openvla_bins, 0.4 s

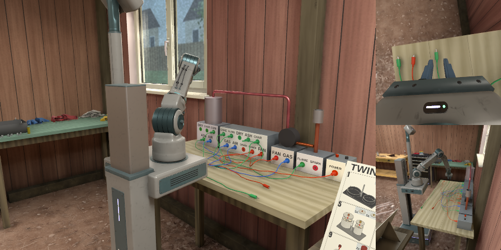R -127 84 1861, -28 78 56, 80 -12 58, 26. Base. Camera 522, -2 -98 -19

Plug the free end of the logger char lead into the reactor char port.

114 140 139 128 120 128 60 128 128 128
